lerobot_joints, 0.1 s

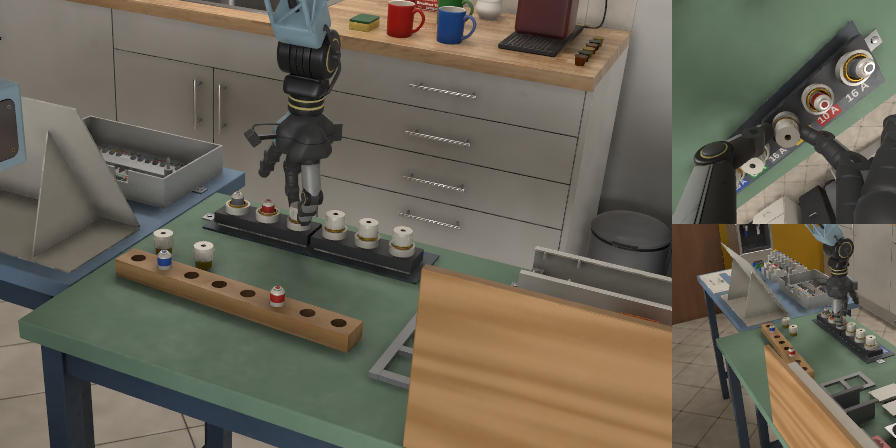R joints 9 72 13 74 -19 34 -40, 857 -2 71, 4 4 -100, 64 77 5, 33, tips 0 -25 176, 30 124 157, 0 31 178, -30 124 157. Torso joints 788. Camera -410 -792 742, 79 45 -43, 51 -86 5
{"j1.pos": 8.8, "j2.pos": 72.0, "j3.pos": 13.3, "j4.pos": 73.7, "j5.pos": -18.6, "j6.pos": 34.4, "j7.pos": -39.9, "grip.pos": 22, "thumb_x.pos": 0.0, "thumb_y.pos": -25.1, "thumb_z.pos": 175.8, "index_x.pos": 30.3, "index_y.pos": 124.3, "index_z.pos": 157.2, "middle_x.pos": 0.0, "middle_y.pos": 31.3, "middle_z.pos": 178.0, "ring_x.pos": -30.3, "ring_y.pos": 124.4, "ring_z.pos": 156.9, "t1.pos": 787.6}

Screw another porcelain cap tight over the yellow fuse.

{"j1.pos": 8.8, "j2.pos": 71.9, "j3.pos": 13.3, "j4.pos": 73.8, "j5.pos": -18.5, "j6.pos": 34.3, "j7.pos": -39.7, "grip.pos": 9, "thumb_x.pos": 0.0, "thumb_y.pos": -16.1, "thumb_z.pos": 171.8, "index_x.pos": 30.3, "index_y.pos": 117.3, "index_z.pos": 163.2, "middle_x.pos": 0.0, "middle_y.pos": 11.3, "middle_z.pos": 172.0, "ring_x.pos": -30.3, "ring_y.pos": 118.3, "ring_z.pos": 161.9, "t1.pos": 787.6}
